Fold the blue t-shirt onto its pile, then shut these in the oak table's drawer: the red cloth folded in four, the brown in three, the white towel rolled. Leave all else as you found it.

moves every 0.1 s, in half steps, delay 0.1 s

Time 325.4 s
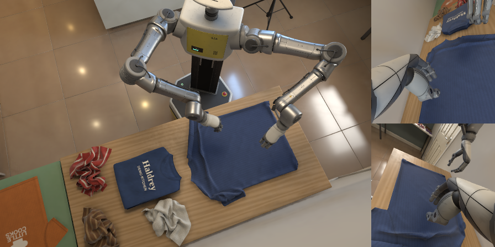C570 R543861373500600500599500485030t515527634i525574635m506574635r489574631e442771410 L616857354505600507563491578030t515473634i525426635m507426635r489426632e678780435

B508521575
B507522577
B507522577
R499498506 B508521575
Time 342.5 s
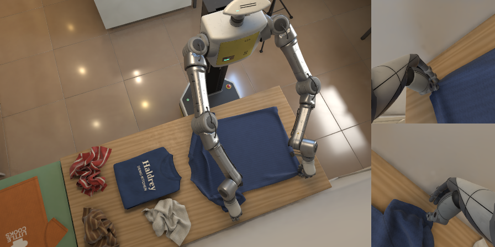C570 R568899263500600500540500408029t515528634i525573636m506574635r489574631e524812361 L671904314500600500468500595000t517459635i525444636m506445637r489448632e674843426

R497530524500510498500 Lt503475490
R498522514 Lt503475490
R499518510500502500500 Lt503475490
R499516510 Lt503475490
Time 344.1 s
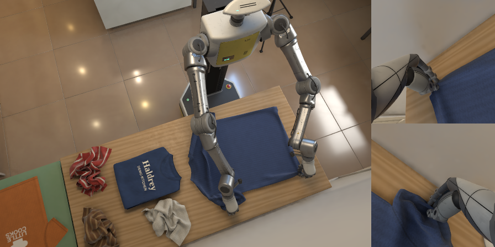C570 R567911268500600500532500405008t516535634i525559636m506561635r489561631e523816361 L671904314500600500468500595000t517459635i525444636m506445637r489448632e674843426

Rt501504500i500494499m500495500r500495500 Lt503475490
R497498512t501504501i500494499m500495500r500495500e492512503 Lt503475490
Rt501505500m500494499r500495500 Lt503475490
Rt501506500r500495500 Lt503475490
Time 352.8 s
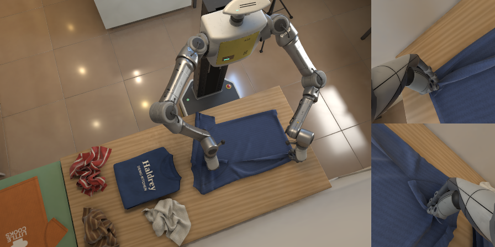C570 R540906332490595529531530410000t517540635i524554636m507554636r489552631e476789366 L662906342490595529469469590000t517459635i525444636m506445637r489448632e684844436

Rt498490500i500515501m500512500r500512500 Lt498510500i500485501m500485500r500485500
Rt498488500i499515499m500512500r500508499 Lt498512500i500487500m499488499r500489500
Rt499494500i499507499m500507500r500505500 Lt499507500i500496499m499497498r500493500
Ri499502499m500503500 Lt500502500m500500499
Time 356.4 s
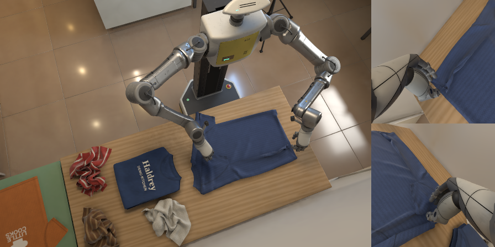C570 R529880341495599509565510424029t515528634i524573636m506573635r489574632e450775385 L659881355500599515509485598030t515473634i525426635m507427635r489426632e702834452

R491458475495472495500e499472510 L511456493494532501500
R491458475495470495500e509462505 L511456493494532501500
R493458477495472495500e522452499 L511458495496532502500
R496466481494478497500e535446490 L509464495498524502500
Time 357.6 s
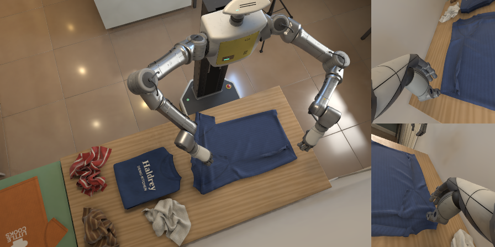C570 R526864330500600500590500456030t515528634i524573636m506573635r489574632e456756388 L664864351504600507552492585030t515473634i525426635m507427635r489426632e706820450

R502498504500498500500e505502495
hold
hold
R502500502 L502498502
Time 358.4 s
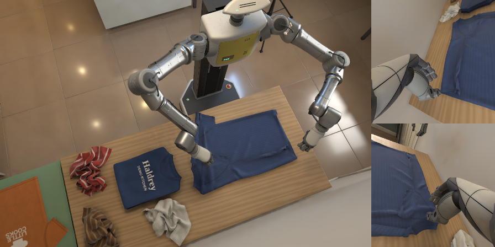C570 R526864329500600500590500456030t515528634i524573636m506573635r489574632e457756388 L664864350504600507552492585030t515473634i525426635m507427635r489426632e705820450

R520498488 L518498498 B492498495
R524498485500498500500 L521498496500498500500 B490498494
R528498481 L525498493500496500500 B489498493
R531498479498496500500 L529498493500496500500 B488497492
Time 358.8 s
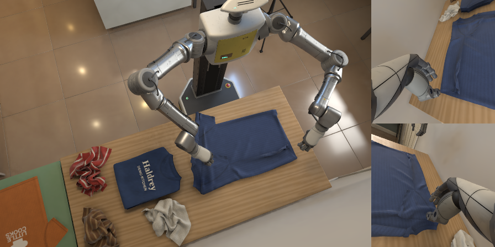C570 R526864330500600500590500456030t515528634i524573636m506573635r489574632e456758389 L664864351505600508552491585030t515473634i525426635m507427635r489426632e703820451

R535496478498496500500 L531498494498496500500 B487497492
R535498476 L531498492498496500500 B486497491
R537496474500496500500 L535498492500496500500 B486497491
R540496472 L535498490500496500500 B485497490
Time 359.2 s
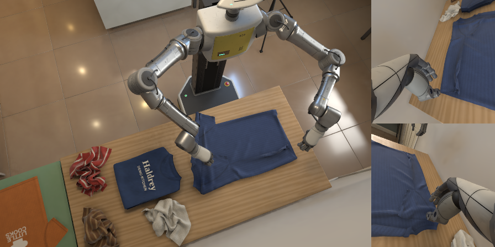C570 R526864330500600500590500456030t515528634i524573636m506573635r489574632e455761392 L664864351504600507551492585030t515473634i525426635m507427635r489426632e699819453

R540498472498496500500e536520470 L537498490500496500500 B484497490
R542498473498496500500e538520470 L537496490500496500500e497490492 B484497490
R542498473498496500500e538524468 L537496492498496500500 B484497490
R540498472498496500500e536524470 L537498490498496498500 B485497490
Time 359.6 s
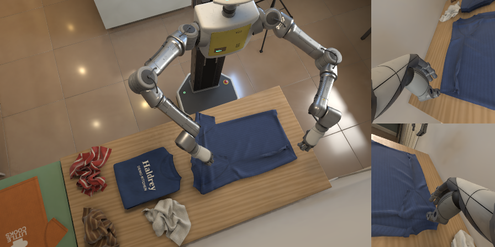C570 R526864330500600500590500456030t515528634i524573636m506573635r489574632e455765395 L664864351504600508551491585030t515473634i525426635m507427635r489426632e694818454

R540498470500496500500e536526472 L535500490500496498500 B485497490
R538498472500496500500e536528472 L533498490500496500500 B485497490
R535498474e533526476 L533498492500496500500 B485497491
R535496478498498498500e533524478 L531496494 B486497491
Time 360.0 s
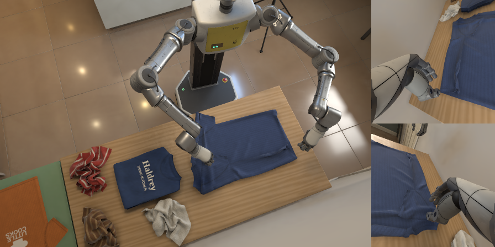C570 R526864330500600501590501456030t515528634i524573636m506573635r489574632e455769399 L664864351504600508551491585030t515473634i525426635m507427635r489426632e689816455

R531496479498496500500e533524478 L529496495498496500500 B488497492
R529498479e533522480 L525498495 B489497493
R526500481500498500500e528524481 L523500493500498500500 B490498494
R520498484e524520485 L519498494500498498500 B491498494
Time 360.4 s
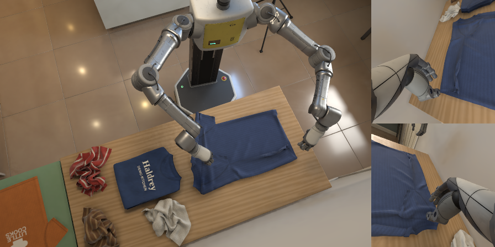C570 R526864330500600500590500456030t515528634i524573636m506573635r489574632e456773402 L664864351504600507551492585030t515473634i525426635m507427635r489426632e685816456

R517496490498498500500e524514485 L517496496 B493499495
R513498493498498500500 L512498499500498500500 B494499496
R511498495 L508498501 B496499497
R506498497 L504498500 B497499499
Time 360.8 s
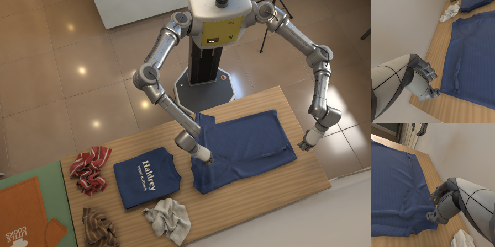C570 R526864330500600500590500456030t515528634i524573636m506573635r489574632e457775405 L664864351504600508552491585030t515473634i525426635m507427635r489426632e682815456

hold
hold
R500498504
Re497524496
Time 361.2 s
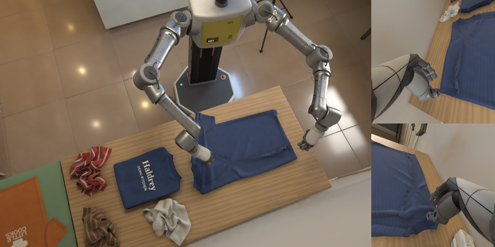C570 R526864330500600500590500456030t515528634i524573636m506573635r489574632e457775405 L664864351504600508552491585030t515473634i525426635m507427635r489426632e681815456

Re480548500
Re471566503
Re478572499
Re482576502
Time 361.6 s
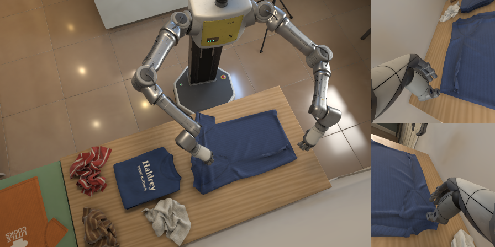C570 R526864330500600500590500456030t515528634i524573636m506573635r489574632e452783406 L664864352504600508552491585030t515473634i525426635m507427635r489426632e681815456

Re488580503 Le493504493
Re494582503 Le493502493
Re500582504
R502500504e510586501
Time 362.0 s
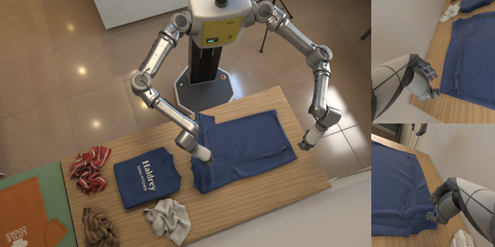C570 R526863330500600500590500456030t515528634i524573636m506573635r489574632e448798407 L664864351504600507552491585030t515473634i525426635m507427635r489426632e681815456

Re516586504
Re524586505
Re532582504
Re542582503
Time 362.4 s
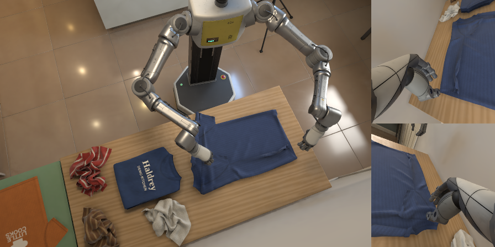C570 R526863330500600500590500456030t515528634i524573636m506574635r489574632e449817409 L664864351504600508552491585030t515473634i525426635m507427635r489426632e681815456

Re550580504
Re558576505
Re568570504
Re562552501
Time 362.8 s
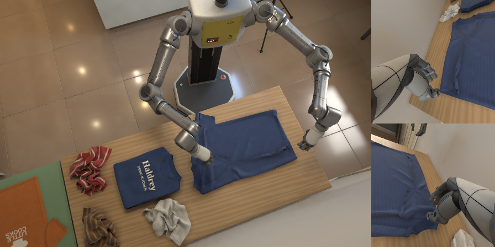C570 R526864330501600500590499456030t515528634i524574636m506574635r489574632e457834411 L664864351504600508552491585030t515473634i525426635m507427635r489426632e681815456

hold
hold
hold
hold
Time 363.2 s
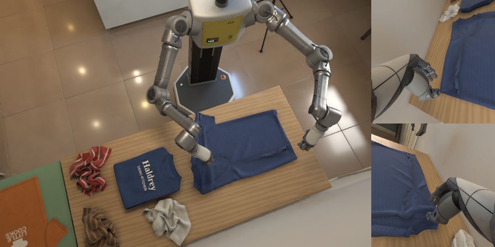C570 R526864330500600500590500456030t515528634i524574636m506574635r489574632e464842412 L664864351504600508552491585030t515473634i525426635m507427635r489426632e681815456

R505508509502496502500r500499500 L490516497504486500500t500498500m500501500r500501500
R510518517503492506500t500497500i500503500m500503500r500503500 L483534492506472499500r500503500
R512522520503490508500 L479542489508468499500t501493499i500503500m500502500
R512520520501490508500 L481542490508468499500t500498500i500501500
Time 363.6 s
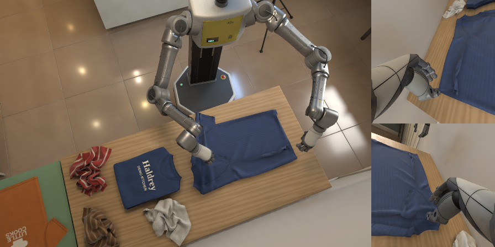C570 R527866332498600501591502458030t515527634i524574636m506574635r489574632e464842412 L662868350503599511542489590028t515471634i525426635m507427635r489427632e680817455

R512520520501490506500 L481542490508468497500t500498500i500501500
R512522520503490506500 L481540490508468497500t500493498i500504499m500503499
R512522520503490506500 L479540489508468499500t500501500i500501500m500501500
R512520520503490508500 L479542491506468499500i500501500
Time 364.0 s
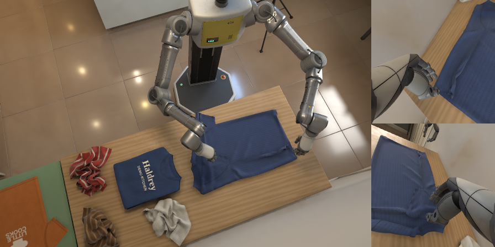C570 R530871336492600502594508466035t514525634i524576636m506576635r489577632e466843412 L659877348501598518519482596022t516467634i525429635m507429635r489429632e675821451

R512520520503490508500 L481540492506468497500
R512520520503490506500 L483540490508468497500
R512522520503490506500 L481540490508468499500
R510522519503490508500 L479542489508468497500
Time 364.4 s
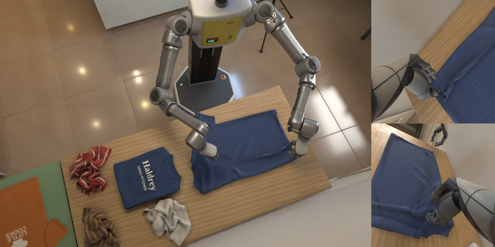C570 R533877340485599504595515474035t514525634i524576636m506576635r489577632e468844412 L654888345495597525492474596023t515469634i525430635m507430635r489429632e666827445

R510520519501490508500 L481542492508468497500
R512520520501490506500 L483540492506470499500
R512526522503488508500 L488540497502482498500
R510530521503486512500 L494540501
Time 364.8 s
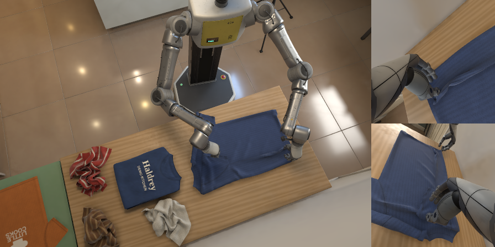C570 R535881343480598504596520481035t514525634i524576636m506576635r489577632e470845412 L651897343490595529471469591023t515469634i525430635m507430635r489429632e658830440

R508530521502486514500 L500540504500500498500e471510487
R505530523502488514500 L499538506
R505526523501490510500 L493522523
R505520523499492508500 L485506543
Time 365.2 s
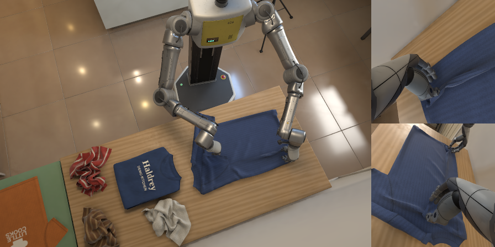C570 R536888348470595503595530491035t514525634i524576636m506576635r489577632e473846412 L650906343490595530469469590023t515469634i525430635m507430635r489429632e654833439

R505516525499494508500 L484496550
R503514525501494508500 L483498554
R503516525501492508500 L482500552
R503518523501492508500 L482500550
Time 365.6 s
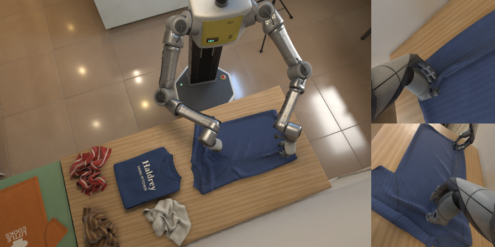C570 R537893353464593501593536496035t514525634i524576636m506576635r489577632e473848413 L647907353491595529469470590023t515469634i525430635m507430635r489429632e663837448

R503518523501494508500 L482498548
R503518523499494506500 L484498548
R500526514500496504500 L485502541e516502518
R498534504 L488504531
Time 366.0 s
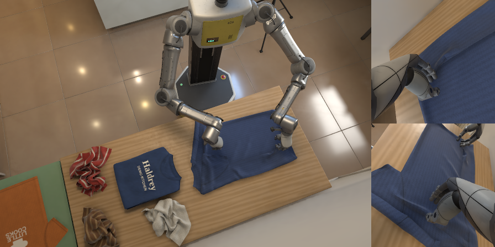C570 R538898357458591499591542502035t514525634i524576636m506576635r489577632e474850415 L643907364491595529469470590023t515469634i525430635m507430635r489429632e671840457

R496540500 L491506525
R492538499 L493506521
R476522499 L494502513
R460506495 L497498508
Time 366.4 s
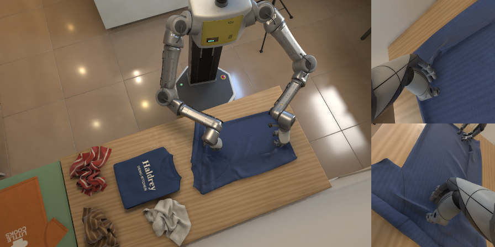C570 R537905357457590500590543502035t514525634i524576636m506576635r489577632e475852416 L641909368490595529469469590023t515469634i525430635m507430635r489429632e673841460

R453498492
R453498492
R455498493
R453498492
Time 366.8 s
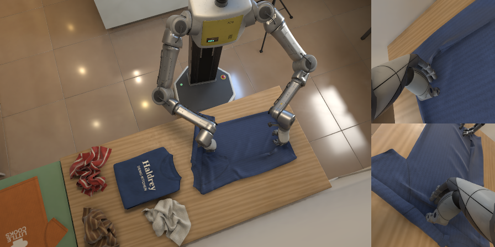C570 R528906355458591499591542502035t514525634i524576636m506576635r489577632e469852417 L641909369490595529469469590023t515469634i525430635m507430635r489429632e673841460

R453498492
R453500492
R455500493
R455500493
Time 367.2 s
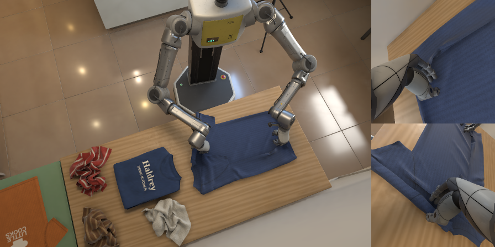C570 R518907353458591499591542502035t514525634i524576636m506577635r489577632e463851419 L641909369490595529469469590023t515469634i525430635m507430635r489429632e673841460

R456498495
R460498499
R460498499
R460498499
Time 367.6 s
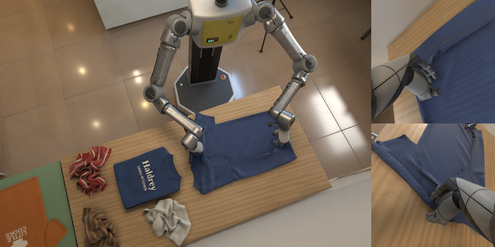C570 R508907352458591499591542502035t514525634i524576636m506577635r489577632e458850420 L641909369490595529469469590023t515469634i525430635m507430635r489429632e673841460

R460498497
R462500497
R460500499
R462496499
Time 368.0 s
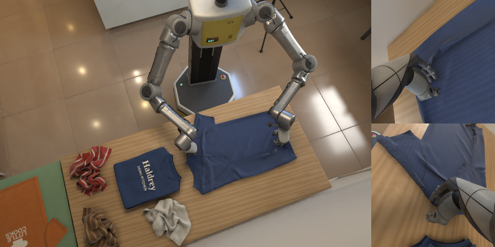C570 R499907351458591499591542502035t514525634i524576636m506576635r489577632e453849422 L641909369490595529469469590023t515469634i525430635m507430635r489429632e673841460

R474478501
R482462500
R488454501
R494452503500502498500
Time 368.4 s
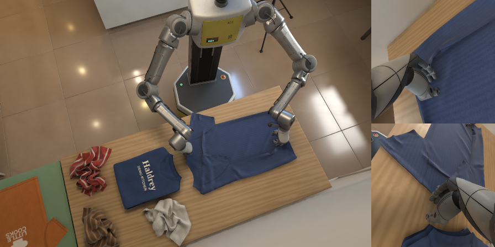C570 R493903350458591499591542502035t514525634i524576636m506576635r489577632e449846423 L641909369490595529469469590023t515469634i525430635m507430635r489429632e673841460

R510446517499510490500
R530442532498520482500e484512518
R539440541496524479500
R541440541497526477500
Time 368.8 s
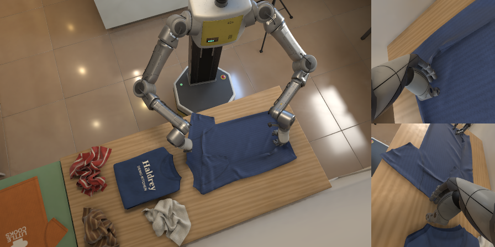C570 R496892354465593501593535494035t514525634i524576636m506576635r489577632e444846425 L641909369490595529469469590023t515469634i525430635m507430635r489429632e673841460

R539440541497526477500
R539442541499526478500
R541442541499524476500
R538446539497522477500
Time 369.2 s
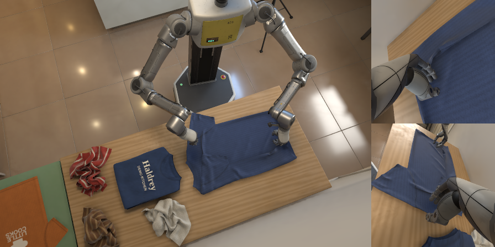C570 R506877363483598503595517473035t514525634i524576636m506576635r489577632e439850432 L641909369490595529469469590023t515469634i525430635m507430635r489429632e673841460

R523466525498514486500
R509488509501506494500
hold
hold
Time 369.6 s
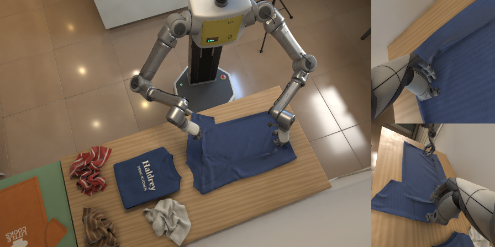C570 R511871367492600503593509465035t514525634i524576636m506576635r489577632e438851434 L641909369490595529469469590023t515469634i525430635m507430635r489429632e673841460

hold
hold
R507508527498512498500t500502500i500498500m500498500r500498500 L501480508494500499500t499504500i500496500m500496500r500496500
R514518548498524498500 L501462512488500497500
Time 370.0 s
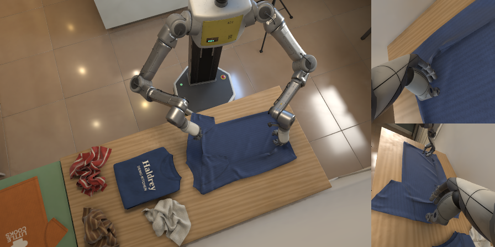C570 R511872368492600503593508463035t514525634i524576636m506576635r489577632e438851434 L641908369490595529469469590023t515469634i525430635m507430635r489429632e673841460

R517520558498526496500 L502452516486500496500
R517520556498526496500 L504454519486500496500
R515524546498526498500 L510466533488504497500
R512528538498528498500e515544540 L516478552490508497500
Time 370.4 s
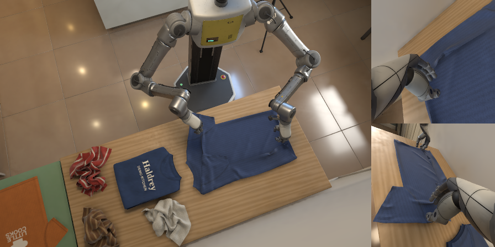C570 R515877380496600503583505445032t515527634i524575636m506575635r489575632e437860443 L642899373493598519469480593031t515473634i525426635m507426635r489425632e678839465

R510528535498528498500e519544541 L519482561490510499500
R512526536498526500500 L521480563490512499500
R510524535496526500500 L520480565492512499500
R510526533496526498500 L519482563492512499500e537474563
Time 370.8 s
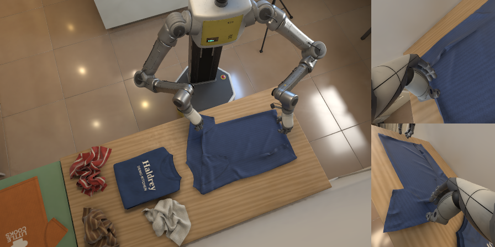C570 R517883388498600502568503427032t515527634i524575636m506575635r489575632e441871455 L647894387497599510477489597031t515473634i525426635m507426635r489425632e690836483

R510526533498526498500 L519482563490510497500
R510526533498526500500 L519482563490510497500
R510528535498528500500 L519482563490512499500
R508526533498526500500 L517482558492510499500
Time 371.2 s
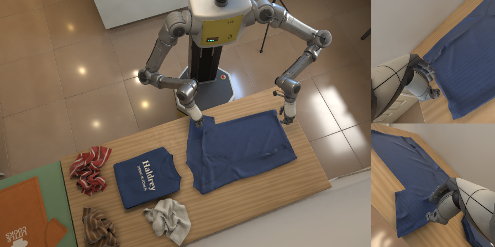C570 R519889394500600501554501416032t515527634i524575636m506575635r489575632e445877463 L650891398500600503484497599031t515473634i525426635m507426635r489425632e695831494

R506514521498514500500 L510488537496506500500
R501504506500504500500
hold
hold
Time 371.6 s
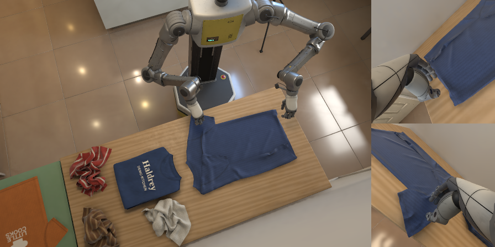C570 R521891397500600500545500411032t515527634i524575636m506575635r489575632e448881469 L653889405500600500488500599031t515473634i525426635m507426635r489425632e699827504

hold
hold
R496498503
R496498503 L498496502
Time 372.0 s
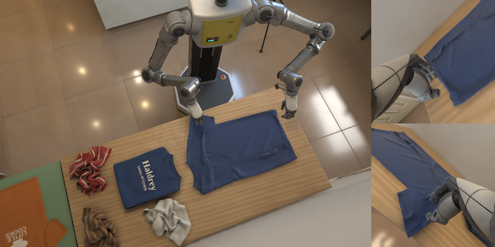C570 R521891397500600500546500411032t515527634i524575636m506575635r489575632e448881468 L652889405500600500488500599031t515473634i525426635m507426635r489425632e699827504

hold
hold
hold
R502520518500508500500 L480524514498488500500
R504542533500516500500 L461552526498476500500
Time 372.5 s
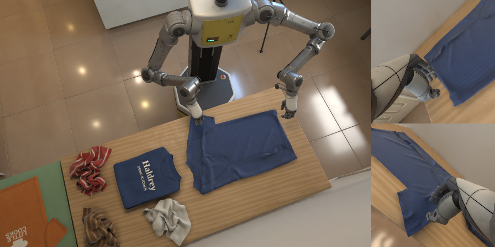C570 R520891397500600500546500411032t515527634i524575636m506575635r489575632e448881469 L652889404500600500488500599031t515473634i525426635m507426635r489425632e699827503

R505550539500518500500 L452562531500472500500
R506548535498516500500 L454558529500474500500e464574494
R505540523498510500500 L470546519500484498500
R501530510 L487532509
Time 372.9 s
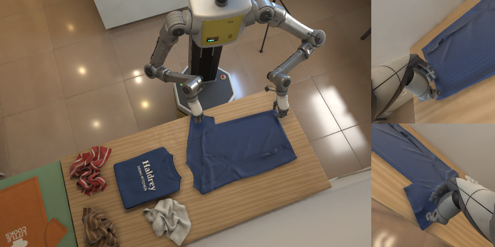C570 R522901405500600500534500406032t515527634i524575636m506575635r489575632e452886481 L644901410499600500469500595031t515473634i525426635m507426635r489425632e692843504

R500524504 L496526503
R500524504 L498524502
R500524504 L498522502
R500520502t500502500i500497500m500498500r500498500 L498520504t500498500i500501500m500502500r500502500
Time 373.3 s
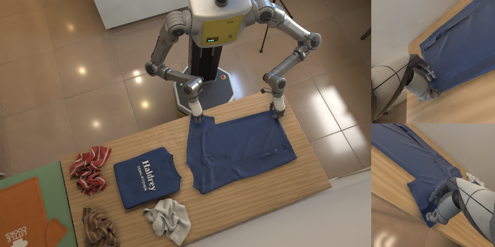C570 R522908406500600500533500406032t515527634i524575636m506575635r489575632e453887485 L642908411500600500467500594031t515473634i525426635m507426635r489425632e690847504

R498512502t501505500i500493500m500495500r500494500 L498512502t501495500i500504500m500505500r500506500
R498504500t501505500m500495500 L500502498
R500502498t501506500i500493500m500495500r500494500 L500502498t501496500i500504500m500505500r500506500
R500502496t501505500i500493500m500495500r500494500 L500502498t501496500i500504500m500505500r500506500
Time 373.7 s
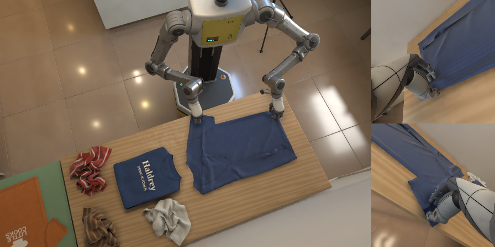C570 R522910406500600500533500406024t515530635i525569636m506571635r489571632e453887486 L642910411500600500467501594024t515469634i525428635m507429635r489430632e689849504

Rt501505500i500493500m500495500r500494500 Li500504500m500505500r500506500
R500502500t501505500i500492499m500495500r500494500 L500502500t501497500i500504500m500505500r500506500
R500502498t501506500i500492499m500495500r500494500 L500502500t501497500i500504500m500505500r500506500
Rt501506500i500493499m500495500r500494500 L500502498t501496500i500504500m500505500r500506500
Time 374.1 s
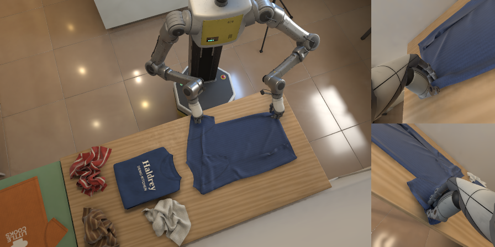C570 R522910405500600500533500406012t516535635i525562636m506565636r489564632e453887486 L642910410500600499467501594016t516466634i525433635m507435635r489437632e689849504

R498502498t501506500i500494500m500494500r500494500 Li500504500m500505500r500506500
R500502498t501506499i500494499m500494499r500494499 L500502500t501496500i500504500m500505500r500506500
R500502498t501507500m500494500r500494499 L500502500t501496500i500505500m500505500r500506499
R500502498t501507500i500496499m500494500r500495500 L500502498t501495500i500505500m500505500
